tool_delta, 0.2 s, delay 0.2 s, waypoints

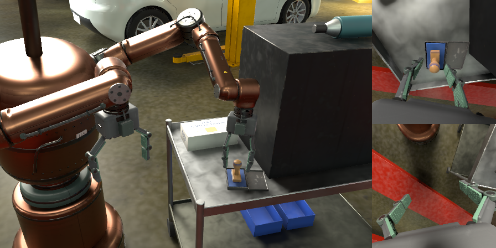R -169 551 726, 0 100 0, 76 0 65, 138. L 182 700 951, -5 98 -17, 96 0 -29, 67. Camera 775, 0 49 87, 100 0 0

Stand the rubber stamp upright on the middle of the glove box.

R500501500 L500500500500500500518
